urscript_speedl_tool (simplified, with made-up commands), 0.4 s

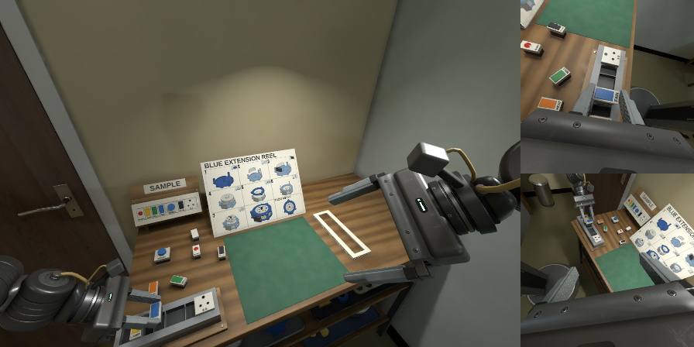R 130 230 222, -69 66 31, 2 -40 92, 110. L -253 514 253, 66 71 25, 35 0 -93, 44. Base. Camera 614, 0 49 87, 100 0 0

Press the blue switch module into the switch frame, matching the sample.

right: speedl(in_tool([0.000, 0.000, 0.000, 0.00, 0.00, 0.00]), a=5)
right: rq_move(0)
left: speedl(in_tool([-0.006, 0.001, 0.006, 0.00, 0.00, 0.00]), a=5)
left: rq_move(179)
set_base([0.000, 0.000, 0.000])
